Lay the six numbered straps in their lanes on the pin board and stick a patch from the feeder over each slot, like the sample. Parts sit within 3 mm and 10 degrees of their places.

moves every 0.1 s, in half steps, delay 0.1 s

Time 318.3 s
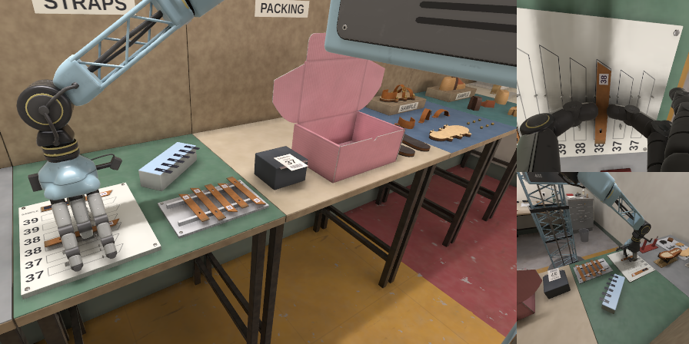C528 R413615384506599492556490418012t500481658i530611667m500516660r470611667e497480427

R500506500
hold
hold
Rm500498499
Rt500501500m500499500
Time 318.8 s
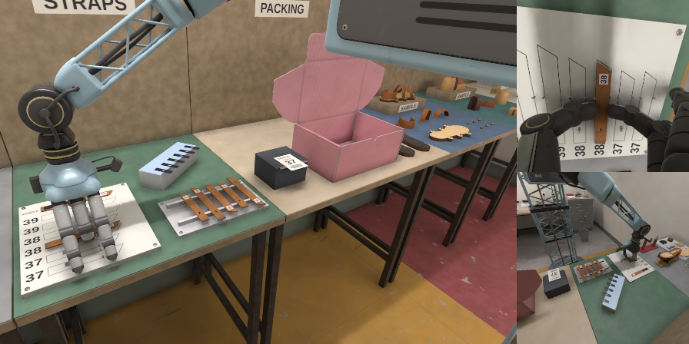C528 R413616384506599492556490418012t500481658i530611667m500516660r470611667e497481426

Rt500499500m500501500
hold
hold
Rt500497500i500503498m500503500r500503498
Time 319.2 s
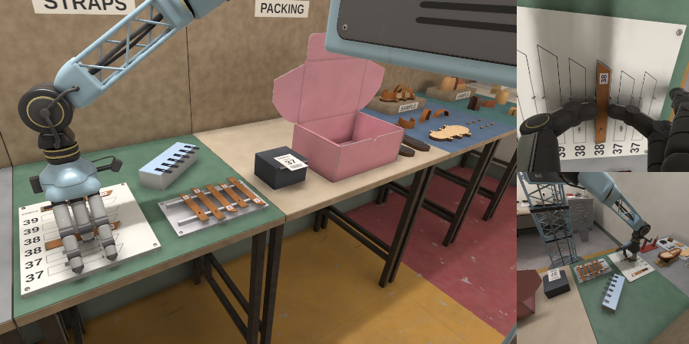C528 R413616384506599492556490418013t500480658i530611667m500517660r470611667e497481426

Ri500508494m500504500r500508494
Ri500510493m500503500r500510493
Ri500509493r500509493
Ri500507495r500507495
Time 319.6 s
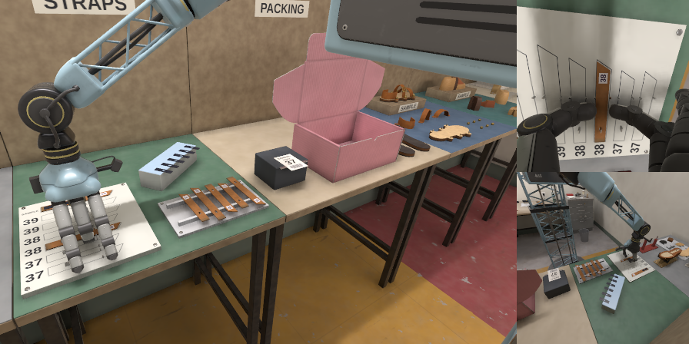C528 R413616384506599492556490418019t500478658i530619662m500520660r470619662e497481426

hold
Ri500503498r500503498
hold
hold
R504478502502496504500i500501499
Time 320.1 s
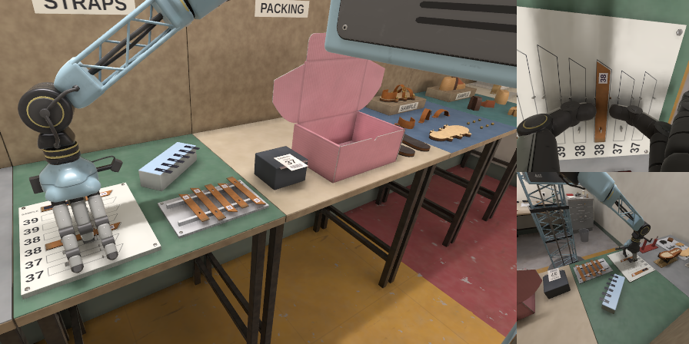C528 R413616384506599492556490418019t500478658i530624658m500520660r470624657e497481426

R508456504506490510500
R517442511513476523500e530432536
R527442513519464531500
R539446520520458533500
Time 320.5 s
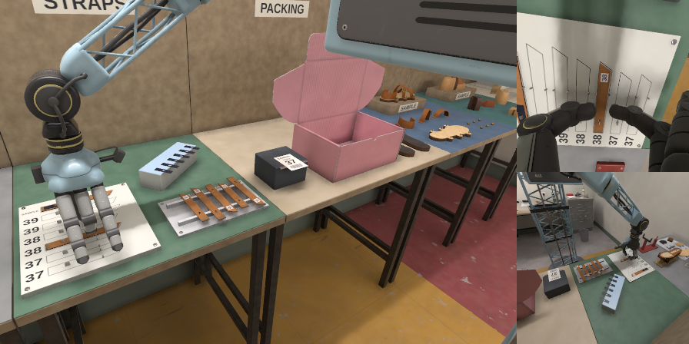C528 R415607386495600499567503425019t500478658i530623658m500520660r470625657e502468433

R547452524523456531500
R557458529525454525500
R566462535527452521500e562450537
R576470544529450513500
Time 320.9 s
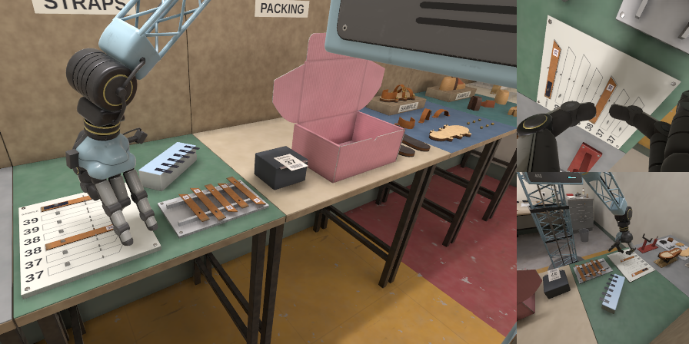C528 R424598390474596509582527450019t500478658i530623658m500520660r470625657e510456438

R584480550528448503500
R584490552524448491500
R584500552521448479500
R578512550515450471500
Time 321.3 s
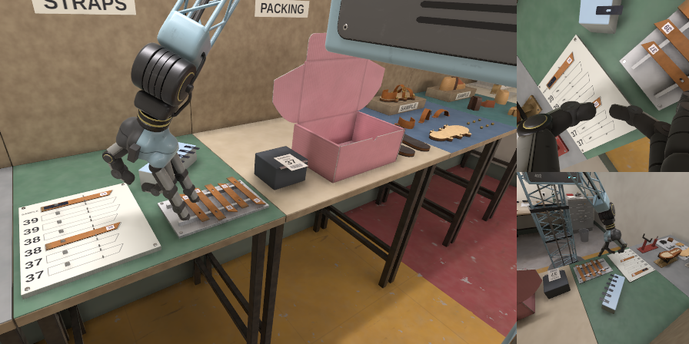C528 R441593401465592516592537491019t500478658i530623658m500520660r470625657e521444444

R568518545510452464500
R552522539506458464500
R537522530502466466500
R529524521498470468500
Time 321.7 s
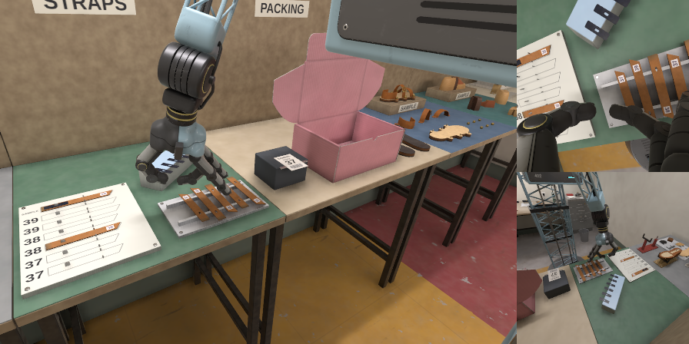C528 R456597410480597515595516528019t500478658i530623658m500520660r470625657e513428435

R519520517495476474500
R510516510495482480500
R506516508497484482500
R506518506497484484500e477516485
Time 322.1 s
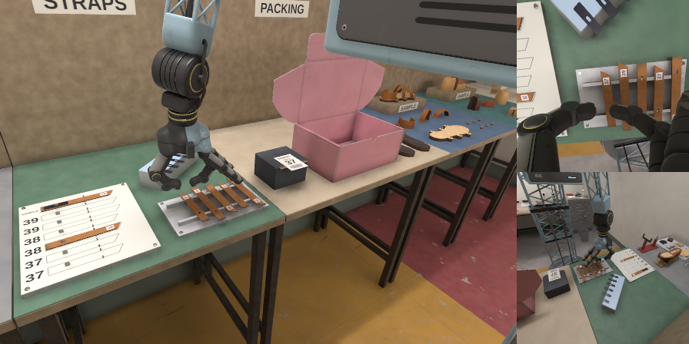C528 R461602413495599510589500545019t500478658i530623658m500520660r470625657e496422420

R508520504497484484500e511532525
R510526504495486484500
R506530502495486486500
R502524498496490492500
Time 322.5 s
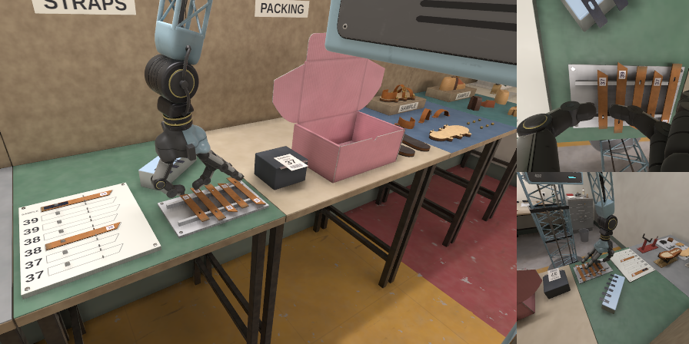C528 R463607415506600507582491556019t500478658i530623658m500520660r470625657e496431423

hold
hold
hold
R498516502
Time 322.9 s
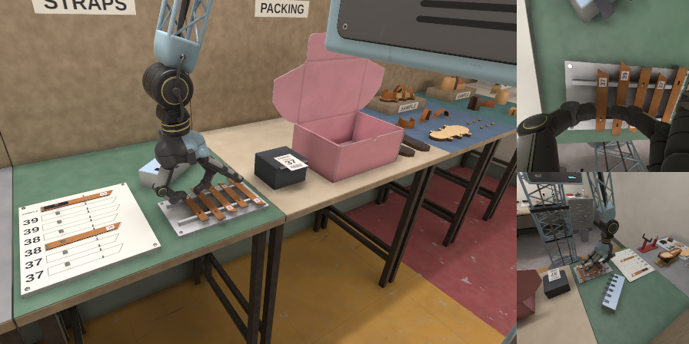C528 R464609415508599506580490559019t500478658i530623658m500520660r470625657e496432424

R498532504
R500536502
R500526502
R500514500
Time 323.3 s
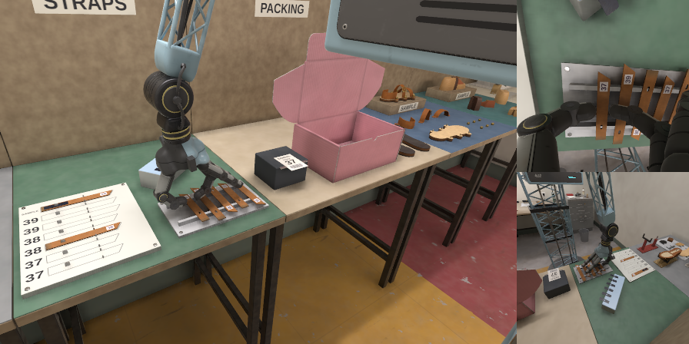C528 R463615415508599506580490559019t500478658i530623658m500520660r470625657e495438424

hold
hold
hold
Rt500502500m500498500
Rt500505500m500495500
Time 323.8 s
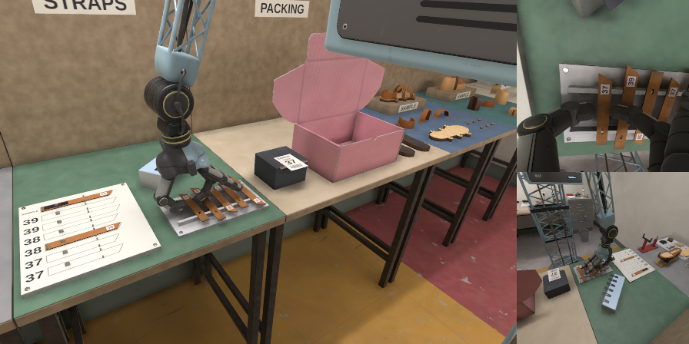C528 R463616415508599506580490559019t500478658i530623658m500520660r470625657e495439424

hold
Rt500500499m500499500
Rt500500499i500499501m500498498r500498502
Ri500497503r500495504
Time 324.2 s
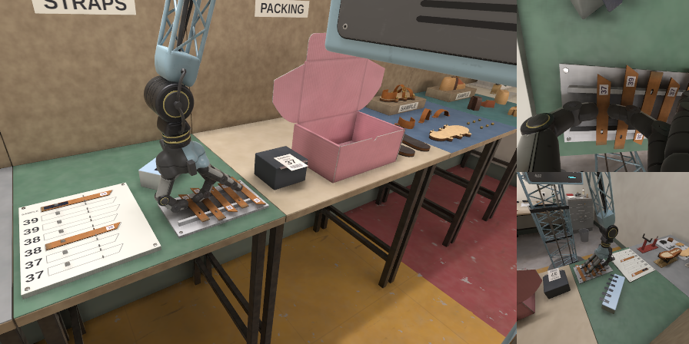C528 R463616415508599506580490559013t500481658i530623658m500517661r470625657e495439424

Rt500502500i500496504m500497499r500494505
Ri500495504r500495504
Rr500494505
Rr500494505
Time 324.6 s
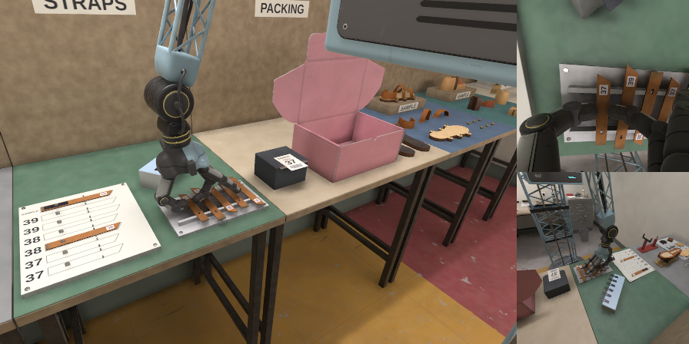C528 R463616415508599506580490559013t500481657i530617664m500517660r470619662e495439424

Ri500501499
R500498500r500499501
R498480496502506504500
R496462494506512510500m500496498r500502498
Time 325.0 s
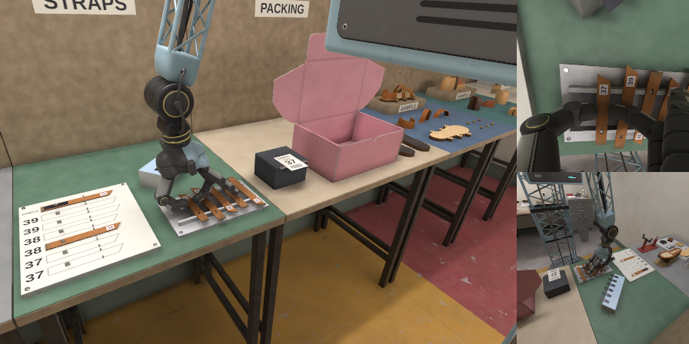C528 R463616415508599506581490558012t500481658i530613667m500516660r470615666e495438424

R494460492505514514500
R490472490503516516500
R492480490503516514500e504478496
R494482490505516514500e533492530
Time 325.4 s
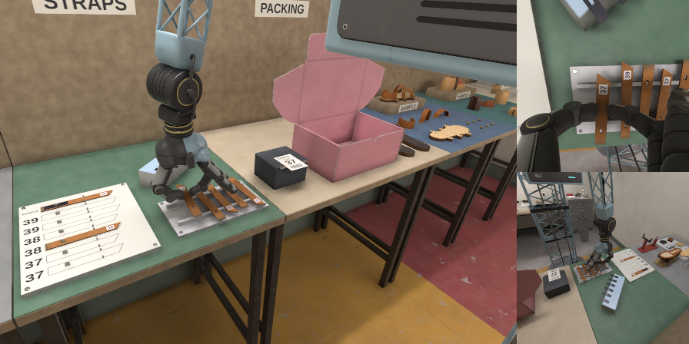C528 R461609413499600509587497549012t500481658i530613667m500516660r470611668e491429418

R492480490505516516500
R487480481503522520500
R477476471501528526500
R474472465501532530500
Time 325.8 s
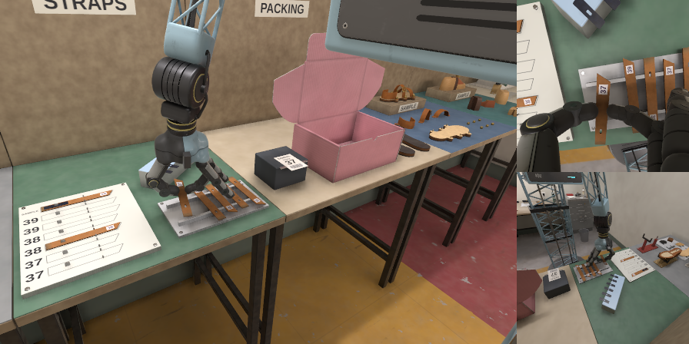C528 R459604410488599512593506535012t500481658i530613667m500516660r470611668e500428426

R464472452498538534500
R451474440494546536500
R441480429486550533500e546580542
R436488423481552527500e519582523
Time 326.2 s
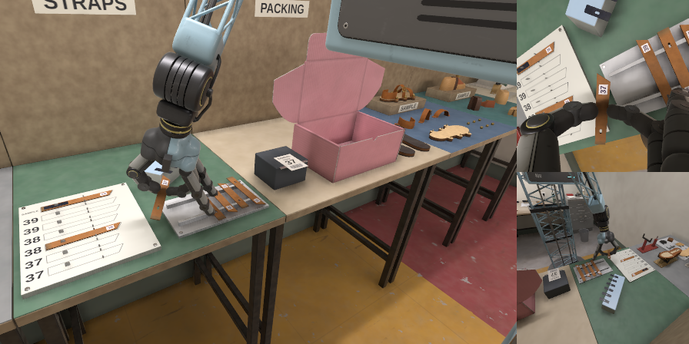C528 R450598399471594516596529506012t500481658i530613667m500516660r470611668e516439440

R434500421477552517500e496580508
R434508421474552507500e478572495
R437518427470550495500e459560482
R443524435471550485500
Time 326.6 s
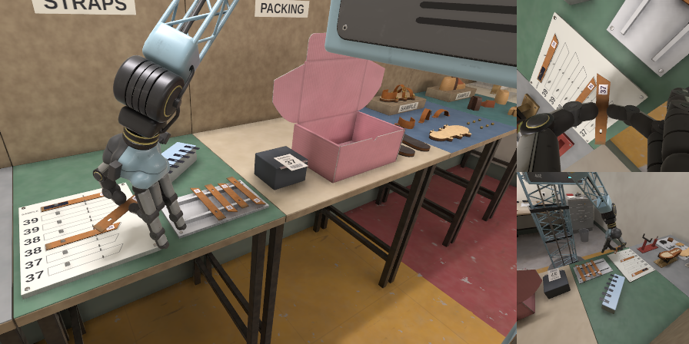C528 R436598383468594512587534463012t500481658i530613667m500516660r470611668e515455442

R450530448473548477500
R458534456475546473500
R467538468477542469500
R475540477480540465500
